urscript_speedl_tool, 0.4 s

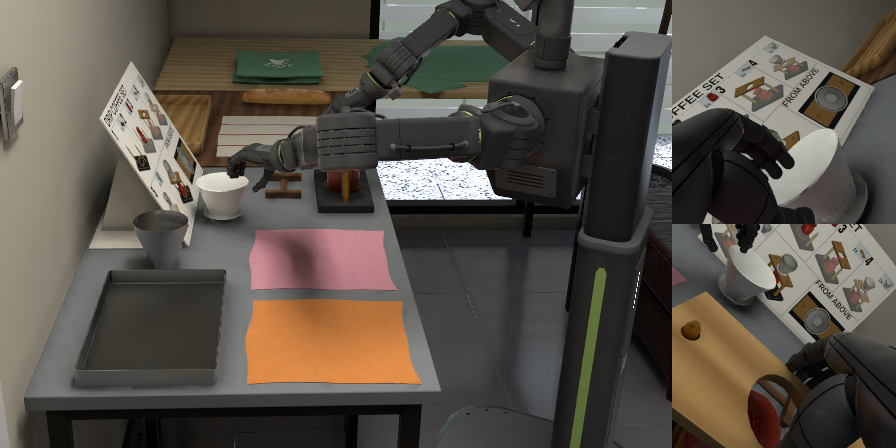R 32 660 1950, -8 100 3, -99 -8 -8, 79, tips 12 -9 103, 18 82 105, 3 83 105, -10 84 102, -23 74 92. L -160 692 1767, -39 88 28, 71 48 -51, 34, tips 13 -16 104, 18 -62 105, 3 -63 105, -11 -64 102, -23 -64 92. Base. Camera 795, 1 41 91, 100 -2 0

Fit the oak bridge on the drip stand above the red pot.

speedl(in_tool([0.000, -0.001, 0.000, 0.00, 0.00, 0.00]), a=5) # right
rq_move(2) # right
set_thumb([0.000, -0.060, -0.011]) # right
set_index([0.001, 0.041, -0.003]) # right
set_middle([0.000, 0.027, 0.000]) # right
set_ring([0.000, 0.015, -0.001]) # right
set_little([0.000, 0.008, -0.003]) # right
speedl(in_tool([0.000, 0.000, 0.000, 0.00, 0.00, 0.00]), a=5) # left
rq_move(148) # left
set_thumb([0.000, 0.000, 0.000]) # left
set_index([0.000, 0.000, 0.000]) # left
set_middle([0.000, 0.000, 0.000]) # left
set_ring([0.000, 0.000, 0.000]) # left
set_little([0.000, 0.000, 0.000]) # left
set_base([0.000, 0.000, 0.000])
